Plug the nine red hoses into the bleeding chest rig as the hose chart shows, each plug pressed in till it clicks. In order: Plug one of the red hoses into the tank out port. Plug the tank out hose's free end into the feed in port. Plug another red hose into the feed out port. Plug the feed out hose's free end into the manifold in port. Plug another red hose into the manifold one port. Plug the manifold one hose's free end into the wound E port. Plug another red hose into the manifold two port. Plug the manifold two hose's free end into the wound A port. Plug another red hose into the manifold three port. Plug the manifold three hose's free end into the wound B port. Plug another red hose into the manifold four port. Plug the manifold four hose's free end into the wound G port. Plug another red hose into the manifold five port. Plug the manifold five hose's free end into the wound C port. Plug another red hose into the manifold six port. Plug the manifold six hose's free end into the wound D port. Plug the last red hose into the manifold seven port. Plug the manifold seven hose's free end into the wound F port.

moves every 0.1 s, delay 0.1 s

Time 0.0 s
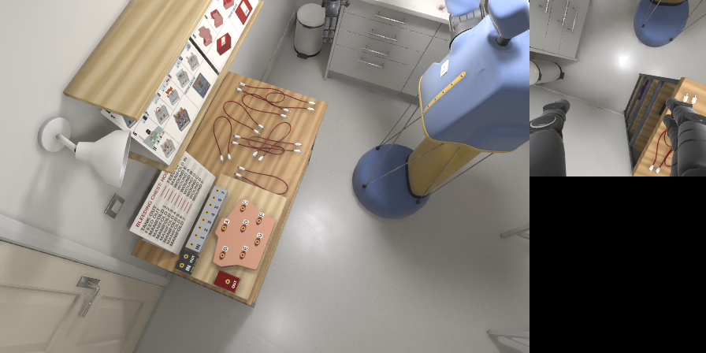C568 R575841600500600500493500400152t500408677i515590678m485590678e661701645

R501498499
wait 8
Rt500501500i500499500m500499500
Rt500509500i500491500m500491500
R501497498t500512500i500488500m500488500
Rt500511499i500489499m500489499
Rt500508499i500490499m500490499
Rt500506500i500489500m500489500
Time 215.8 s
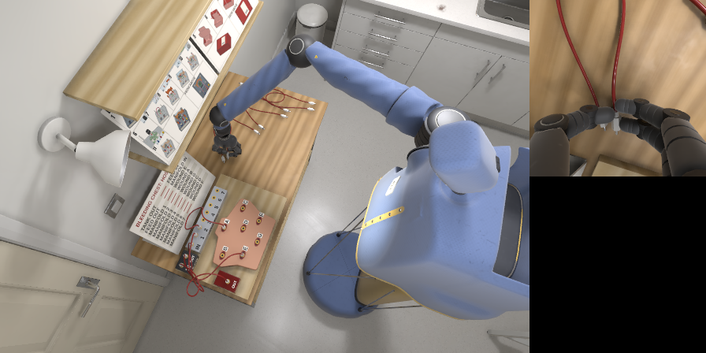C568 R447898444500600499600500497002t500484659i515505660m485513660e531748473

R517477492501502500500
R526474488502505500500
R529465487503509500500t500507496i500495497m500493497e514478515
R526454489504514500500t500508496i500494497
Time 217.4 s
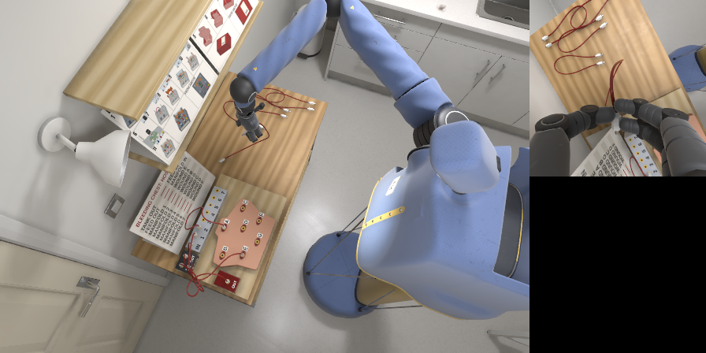C568 R479821435501599514556511418001t500485659i515504660m485513660e553707491

R509449504498522499500e516473503
R505450508496523498500e517464500
R498452513495523496500e514456494
R490454517495522495500e508450486
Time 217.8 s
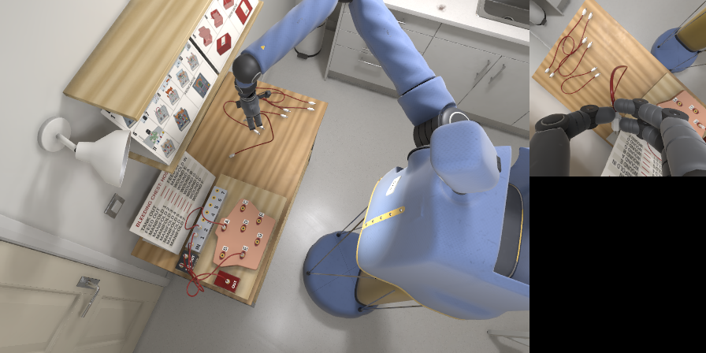C568 R482800438505600508526506404001t500485659i515504660m485513660e562693492

R483454519496519495500t500512493i500492495m500489495e501447477
R480455519498516495500t500511494i500493496m500490496e497446470
R486458512499510496500t500509494i500494496m500491496e497452470
R494463505500504498500t500507496i500496497m500493497e501464478
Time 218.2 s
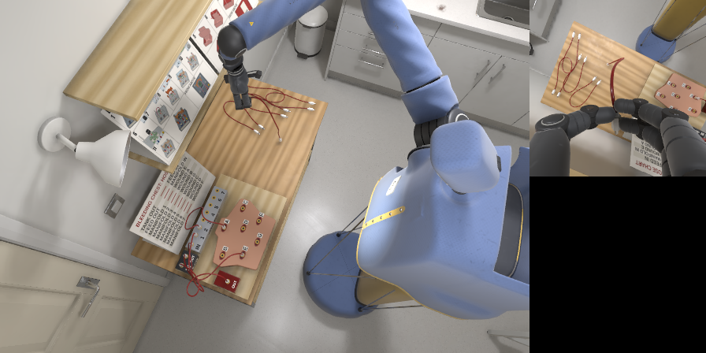C568 R475781446513599500499500400001t500485659i515504660m485513660e564670483

R500475501501501500500e502477486
R502487500e501487491
R501494499i500495497e498495495
Re497500498
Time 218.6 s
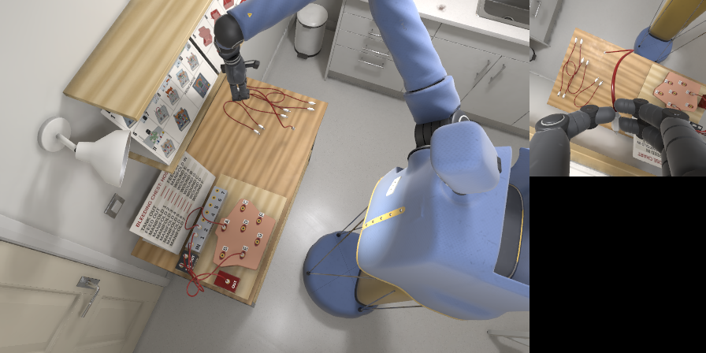C568 R475772447514599500497500400001t500485660i515504660m485513661e565657476

hold
hold
hold
hold
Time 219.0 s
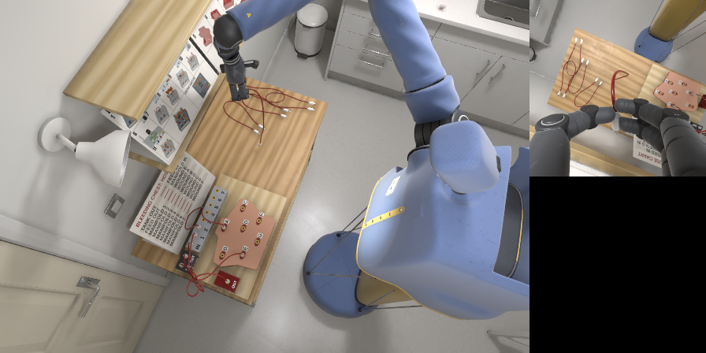C568 R474772447514599500497500400001t500485660i515504661m485513661e565657476

R502498497
hold
R501498498
hold
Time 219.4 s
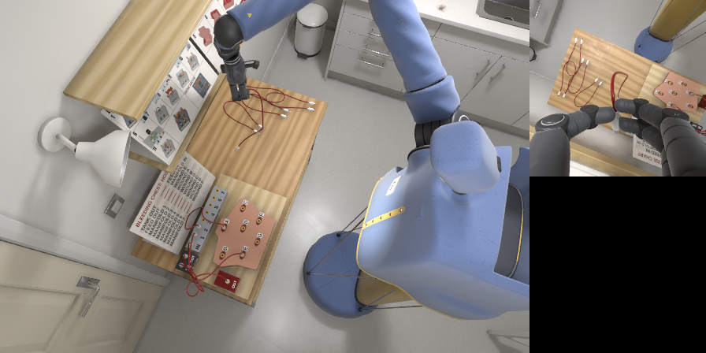C568 R475772447514599500497500400001t500485660i515505661m485513661e565657476

hold
hold
hold
hold
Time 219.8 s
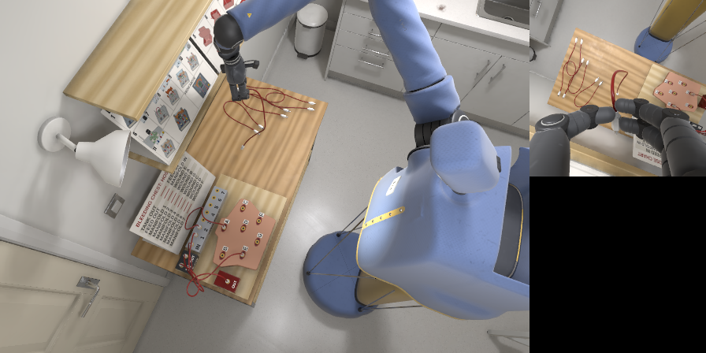C568 R475772447514599500497500400002t500485659i515505661m485513661e565656476

hold
hold
hold
hold
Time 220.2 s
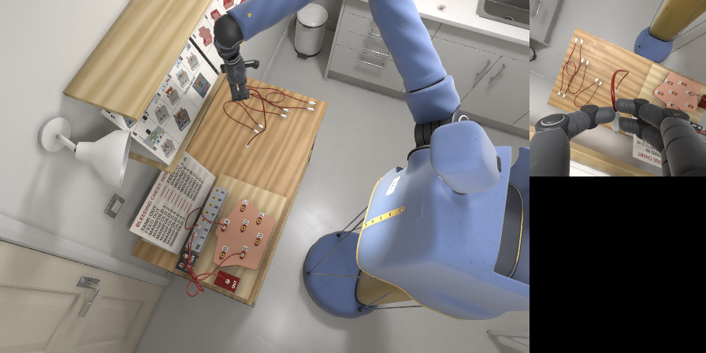C568 R475772447514599500497500400002t500485659i515505661m485513661e565656476

hold
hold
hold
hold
